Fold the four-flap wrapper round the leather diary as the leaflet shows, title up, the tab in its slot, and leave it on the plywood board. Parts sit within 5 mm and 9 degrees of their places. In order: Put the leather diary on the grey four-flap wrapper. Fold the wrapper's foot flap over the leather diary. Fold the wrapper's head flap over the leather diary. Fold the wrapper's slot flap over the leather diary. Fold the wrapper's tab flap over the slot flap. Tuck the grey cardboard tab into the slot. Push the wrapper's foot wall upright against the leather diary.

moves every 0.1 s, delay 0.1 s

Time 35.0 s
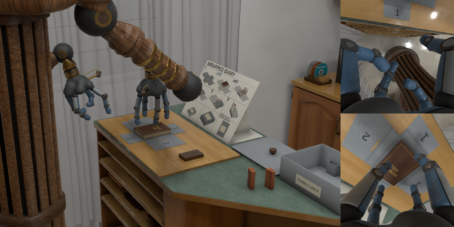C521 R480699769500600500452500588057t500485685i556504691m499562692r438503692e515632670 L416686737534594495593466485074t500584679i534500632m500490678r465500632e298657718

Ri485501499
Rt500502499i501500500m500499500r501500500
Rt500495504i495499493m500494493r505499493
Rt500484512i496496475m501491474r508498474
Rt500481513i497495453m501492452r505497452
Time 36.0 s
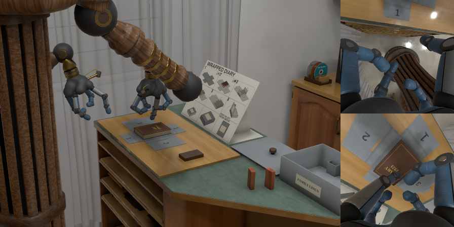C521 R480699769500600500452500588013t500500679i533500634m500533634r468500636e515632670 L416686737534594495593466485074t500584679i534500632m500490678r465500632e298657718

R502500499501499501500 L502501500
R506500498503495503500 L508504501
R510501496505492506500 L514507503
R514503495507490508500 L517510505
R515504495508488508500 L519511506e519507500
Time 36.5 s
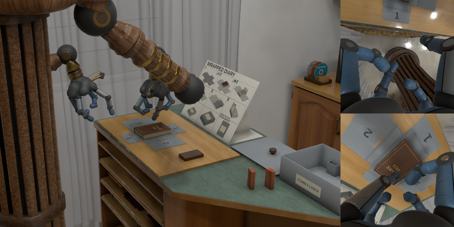C521 R483700768493600505445492583015t500500679i534500632m500534632r465500632e517633666 L421689739534594494593466485074t500584679i534500632m500490678r465500632e301658718

R515504496509488508500 L520512505e520508498
R514504496508488509500 L519512506
R514505496508488509500 L518513506500500499500
R514506496508488508500 L518513506
R514507496508488508500 L518513506
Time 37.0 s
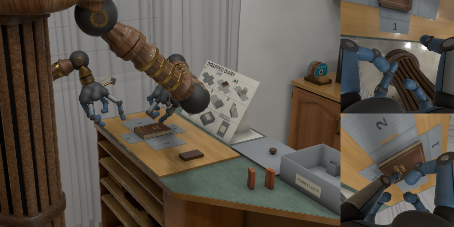C521 R491703767475595517430470565015t500500679i534500632m500534632r465500632e520637652 L432696742534594493593466485074t500584679i534500632m500490678r465500632e312661719

R513508496508488509500 L518513506e516504499
R511510497508488509500 L517513506
R509510497508489508500 L517513506501500498500
R505509498506491507500 L517514506
R502509499504493504500 L515513506
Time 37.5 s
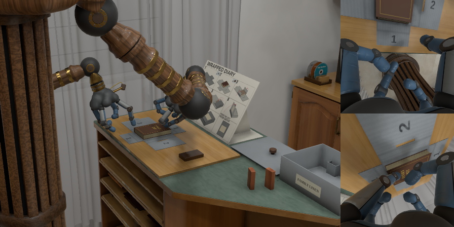C521 R497708766455587523424450542015t500500679i534500632m500534632r465500632e520640646 L442704746534594493592465485074t500584679i534500632m500490678r465500632e320662720

R500508499 L512511505
R499506499501500500500 L508508503
R498503499 L503503500
Rt500496502
Rt500495503
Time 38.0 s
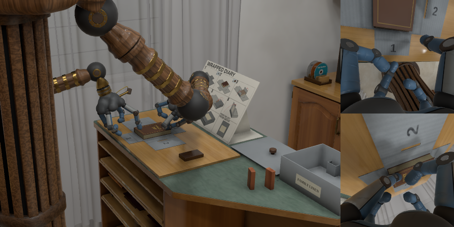C521 R498711766452585524424447537011t500504676i534500632m500534632r465500632e519641646 L448709748535594494592465485074t500584679i534500632m500490678r465500632e325662722

Rt500494503
Rt500494504
Rt500493504
Rt500492504 L499499500
Rt500492504
Rt500491505
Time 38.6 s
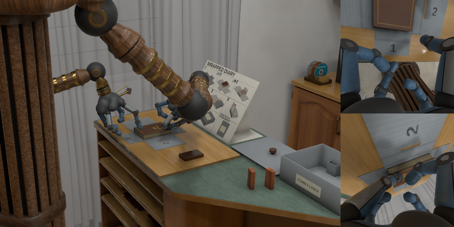C521 R498711766452585524424447537011t500503677i534500632m500534632r465500632e519641646 L448709748535593494592464485074t500584679i534500632m500490678r465500632e325662722

Rt500491505
Rt500490505
Rt500490505
Rt500489506 L500505500500499500500e502503496
Re503497504 L501512500
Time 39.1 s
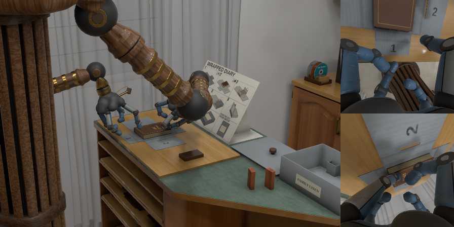C521 R497711766452585524424447537012t500502677i534500632m500534632r465500632e519641646 L448709748535593494592464485074t500584679i534500632m500490678r465500632e325662722

L501513500
Rt500491504 L501510501
L501506501
Rt500488505 L500503501
Rt500487506 L501500501
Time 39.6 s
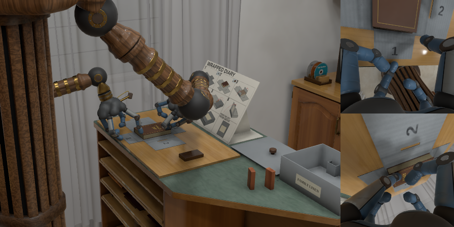C521 R497711766452585524424447537012t500502677i534500632m500534632r465500632e520640646 L449715749535593494592464486074t500584679i534500632m500490678r465500632e326663720

Rt500487507 L502499501
Rt500489506 L502499501
Rt500488506 L502499502
Rt500487506
Rt500486507 L500499500
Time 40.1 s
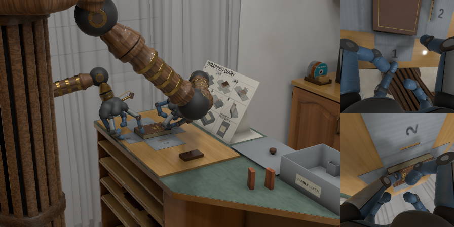C521 R497710766452584524424446537013t500502678i534500632m500534632r465500632e520640646 L450715749535594494592465486075t500584679i534500632m499490679r465500632e327663721

L500498500m502501500
L500497500m502502500
Rt500485507 L500495500m503503499
L501494500m504505498
Rt500484507 L503492502499500502500m505506497
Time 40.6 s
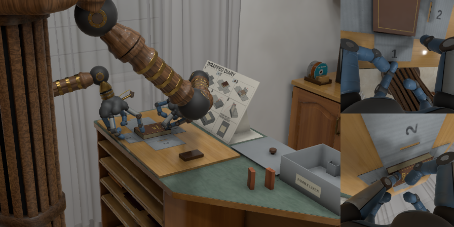C521 R497710766452584524424446537013t500502678i534500632m500534632r465500632e520640646 L451713750535593494592464486075t500584679i534500632m500489680r465500632e328662722

Rt500486506 L504490502497500505500m500502499
Rt500484507 L507490503495500508500m498498500
L509491505494500511500m497497501e527476543
L510491505494500511500e529471544
L509492506494500510500
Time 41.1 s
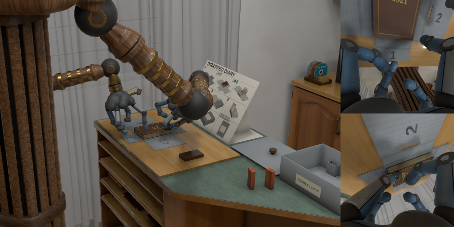C521 R497710766452584524424446537014t500501678i534500632m500534632r465500632e520640646 L454708752521597487597477488073t500584679i534500632m501491678r465500632e337656736

Rt500484507 L507494504494500509500
L507495504495500508500
L500495503
Rt500486507 L485495500502500497500
L474498498505499491500
